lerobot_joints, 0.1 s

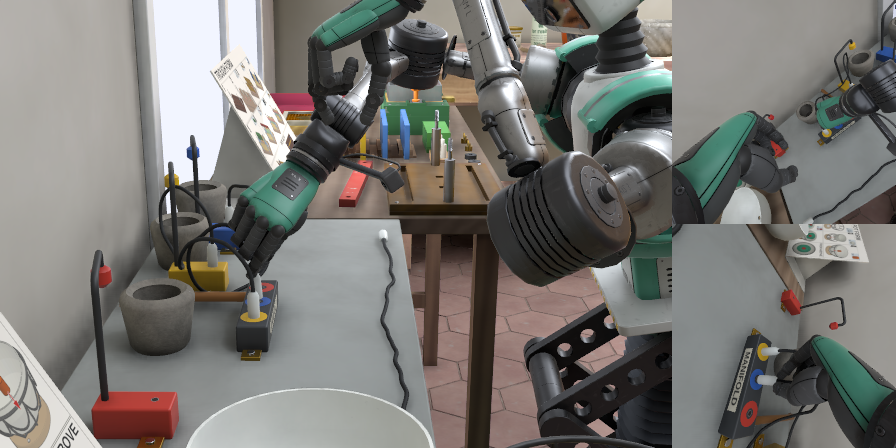R joints 115 8 -101 90 -112 48 -169, 543 160 936, 46 -13 -88, 26 97 -1, 0, tips 15 37 125, 16 56 126, 6 43 74, -10 40 66, -21 39 59. L joints 94 64 -30 121 84 -115 46, 415 264 1159, 0 -1 -100, -100 1 0, 16, tips 15 -26 124, 15 -68 125, 6 -44 74, -9 -40 66, -21 -39 59. Torso joints 187. Base. Camera 321 1241 1343, 10 -95 -30, -99 -11 -1
{"right_j1.pos": 114.7, "right_j2.pos": 8.1, "right_j3.pos": -101.5, "right_j4.pos": 90.1, "right_j5.pos": -111.6, "right_j6.pos": 47.8, "right_j7.pos": -168.8, "right_grip.pos": 0, "right_thumb_x.pos": 14.9, "right_thumb_y.pos": 37.4, "right_thumb_z.pos": 125.2, "right_index_x.pos": 16.0, "right_index_y.pos": 56.2, "right_index_z.pos": 126.2, "right_middle_x.pos": 6.5, "right_middle_y.pos": 43.4, "right_middle_z.pos": 73.8, "right_ring_x.pos": -9.5, "right_ring_y.pos": 40.1, "right_ring_z.pos": 66.2, "right_little_x.pos": -21.4, "right_little_y.pos": 38.6, "right_little_z.pos": 59.1, "left_j1.pos": 94.2, "left_j2.pos": 63.8, "left_j3.pos": -30.0, "left_j4.pos": 121.1, "left_j5.pos": 84.1, "left_j6.pos": -114.6, "left_j7.pos": 45.9, "left_grip.pos": 16, "left_thumb_x.pos": 14.9, "left_thumb_y.pos": -25.6, "left_thumb_z.pos": 124.5, "left_index_x.pos": 15.3, "left_index_y.pos": -68.3, "left_index_z.pos": 125.5, "left_middle_x.pos": 6.2, "left_middle_y.pos": -44.0, "left_middle_z.pos": 74.2, "left_ring_x.pos": -9.4, "left_ring_y.pos": -39.6, "left_ring_z.pos": 66.2, "left_little_x.pos": -20.8, "left_little_y.pos": -38.7, "left_little_z.pos": 59.2, "t1.pos": 187.3, "forward.pos": 0.0, "left.pos": 0.0, "turn_left.pos": 0.0}

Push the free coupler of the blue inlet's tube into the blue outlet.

{"right_j1.pos": 114.2, "right_j2.pos": 8.2, "right_j3.pos": -101.9, "right_j4.pos": 90.3, "right_j5.pos": -112.3, "right_j6.pos": 47.4, "right_j7.pos": -168.4, "right_grip.pos": 0, "right_thumb_x.pos": 16.0, "right_thumb_y.pos": 48.9, "right_thumb_z.pos": 122.2, "right_index_x.pos": 18.1, "right_index_y.pos": 46.7, "right_index_z.pos": 123.1, "right_middle_x.pos": 6.5, "right_middle_y.pos": 43.4, "right_middle_z.pos": 70.8, "right_ring_x.pos": -9.5, "right_ring_y.pos": 40.1, "right_ring_z.pos": 63.2, "right_little_x.pos": -21.4, "right_little_y.pos": 39.6, "right_little_z.pos": 57.1, "left_j1.pos": 94.2, "left_j2.pos": 63.8, "left_j3.pos": -30.1, "left_j4.pos": 121.0, "left_j5.pos": 84.1, "left_j6.pos": -114.6, "left_j7.pos": 45.9, "left_grip.pos": 16, "left_thumb_x.pos": 14.9, "left_thumb_y.pos": -25.7, "left_thumb_z.pos": 124.5, "left_index_x.pos": 15.6, "left_index_y.pos": -68.0, "left_index_z.pos": 125.7, "left_middle_x.pos": 6.2, "left_middle_y.pos": -44.1, "left_middle_z.pos": 74.4, "left_ring_x.pos": -9.5, "left_ring_y.pos": -39.7, "left_ring_z.pos": 66.2, "left_little_x.pos": -20.6, "left_little_y.pos": -38.6, "left_little_z.pos": 59.2, "t1.pos": 187.2, "forward.pos": 0.1, "left.pos": 0.0, "turn_left.pos": 0.0}
